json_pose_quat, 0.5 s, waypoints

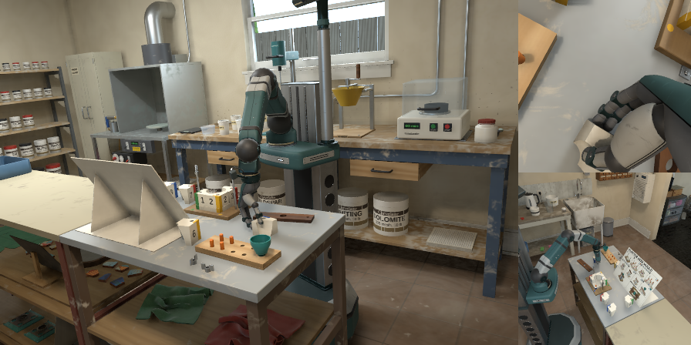R 510 414 856, -1 60 -80, 1 -80 -60, 30, tips 15 23 124, 24 66 125, 7 70 125. Base. Camera 1182 1421 1346, -55 -79 -26, -81 59 -8
{"arm": {"position": [0.510, 0.414, 0.856], "rotation": [0.316, -0.949, -0.009, 0.005], "gripper": 0.030, "thumb": [0.015, 0.023, 0.124], "index": [0.024, 0.066, 0.125], "middle": [0.007, 0.070, 0.125]}, "base": [0.000, 0.000, 0.000]}

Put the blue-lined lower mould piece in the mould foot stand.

{"arm": {"position": [0.519, 0.425, 0.856], "rotation": [0.305, -0.909, -0.270, 0.090], "gripper": 0.015, "thumb": [0.016, 0.028, 0.123], "index": [0.024, 0.063, 0.125], "middle": [0.006, 0.069, 0.125]}}
